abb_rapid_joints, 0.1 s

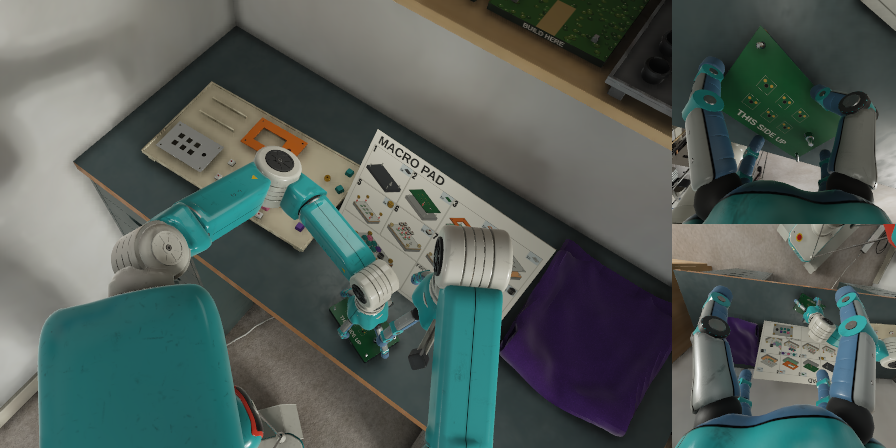R joints 123 18 -59 54 109 -115 -19, 419 35 473, 0 0 -100, -1 100 0, 126, tips 0 -73 123, 72 0 123, 0 72 123, -72 0 123. L joints 53 49 -62 110 -113 89 86, 405 205 28, -1 0 -100, 95 31 -1, 76, tips 0 45 123, 79 0 120, 0 -45 123, -79 0 120. Torso joints 388. Base. Camera 194 -184 1245, 15 46 -88, 97 -25 4
T_ROB_R: MoveAbsJ [123.0,17.7,-58.8,53.8,108.6,-115.5,-19.2], vmax, fine, tool0;
T_ROB_R: g_MoveTo 126.1;
T_ROB_R: Set_thumb [0.0,-72.6,123.2];
T_ROB_R: Set_index [72.4,0.0,123.3];
T_ROB_R: Set_middle [0.0,72.4,123.3];
T_ROB_R: Set_ring [-72.4,0.0,123.3];
T_ROB_L: MoveAbsJ [53.2,48.6,-61.7,110.0,-112.9,89.2,85.6], vmax, fine, tool0;
T_ROB_L: g_MoveTo 76.2;
T_ROB_L: Set_thumb [0.0,45.0,123.1];
T_ROB_L: Set_index [78.6,0.0,120.1];
T_ROB_L: Set_middle [0.0,-44.6,122.7];
T_ROB_L: Set_ring [-78.6,0.0,120.1];
Set_torso [387.6];
Set_base [0.0,0.0,0.0];

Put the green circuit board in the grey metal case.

T_ROB_R: MoveAbsJ [123.0,17.7,-58.8,53.6,108.5,-115.5,-19.4], vmax, fine, tool0;
T_ROB_L: MoveAbsJ [53.2,48.5,-61.7,109.6,-112.8,89.1,85.3], vmax, fine, tool0;
T_ROB_L: g_MoveTo 94.5;
T_ROB_L: Set_thumb [0.0,55.0,123.1];
T_ROB_L: Set_index [89.1,0.0,113.6];
T_ROB_L: Set_middle [0.0,-53.6,123.2];
T_ROB_L: Set_ring [-89.1,0.0,113.6];
